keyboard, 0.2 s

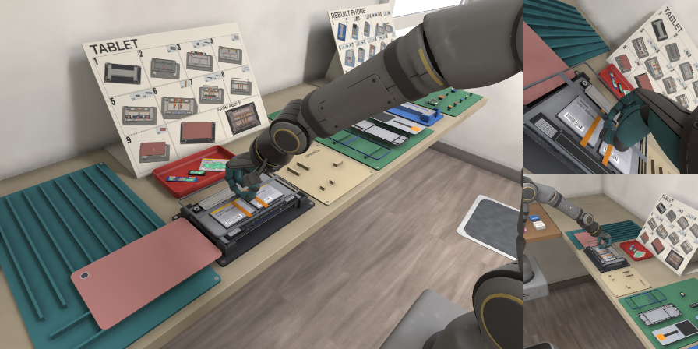R -24 407 513, -1 100 1, -69 -1 73, 0, tips 15 31 90, 16 46 91, 6 36 59. Base. Camera 1303, 2 57 82, 100 -4 0

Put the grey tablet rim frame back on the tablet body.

> d4 f4 w4
